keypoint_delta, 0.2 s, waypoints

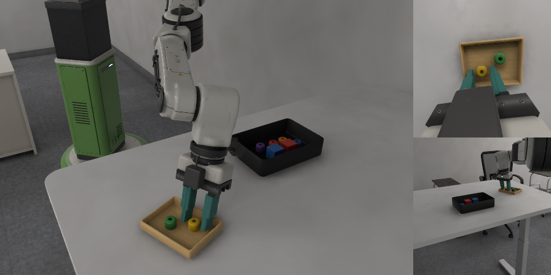R -21 492 542, -16 95 -25, -84 0 54, 36. Camera 516, 0 50 87, 100 0 0

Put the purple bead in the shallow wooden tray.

R502484503500500500500500501
